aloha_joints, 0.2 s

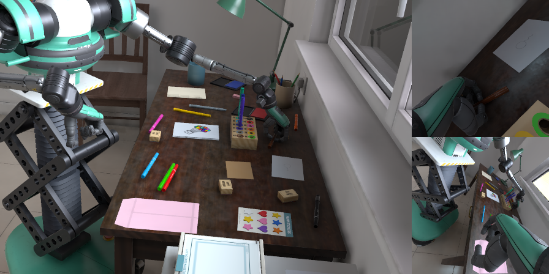R joints 55 85 -53 119 120 -75 -72, 349 -259 199, 0 -1 -100, -17 99 -1, 14, tips 18 26 107, 17 67 108, 7 43 74, -10 40 66, -22 39 59. L joints 49 42 -36 49 47 -54 13, 603 473 0, -15 -3 -99, -94 -29 15, 0, tips 18 -34 106, 21 -55 108, 6 -44 64, -10 -41 57, -22 -41 52. Torso joints 260. Base. Camera 1144 -1043 780, -43 79 -44, 86 51 8
[0.851, 0.735, -0.620, 0.860, 0.815, -0.934, 0.229, 0.00, 0.018, -0.034, 0.106, 0.021, -0.055, 0.108, 0.006, -0.044, 0.064, -0.010, -0.041, 0.057, -0.022, -0.041, 0.052, 0.960, 1.483, -0.932, 2.072, 2.087, -1.303, -1.265, 0.15, 0.018, 0.026, 0.107, 0.017, 0.067, 0.108, 0.007, 0.043, 0.074, -0.010, 0.040, 0.066, -0.022, 0.039, 0.059, 0.260, 0.000, 0.000, 0.000]

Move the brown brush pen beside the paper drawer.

[0.848, 0.770, -0.609, 0.931, 0.817, -0.985, 0.252, 0.00, 0.019, -0.043, 0.102, 0.021, -0.046, 0.103, 0.006, -0.044, 0.063, -0.010, -0.041, 0.057, -0.021, -0.041, 0.052, 0.960, 1.484, -0.931, 2.073, 2.088, -1.302, -1.265, 0.15, 0.018, 0.026, 0.107, 0.017, 0.067, 0.108, 0.007, 0.044, 0.074, -0.010, 0.040, 0.065, -0.021, 0.039, 0.059, 0.260, 0.000, 0.000, 0.000]
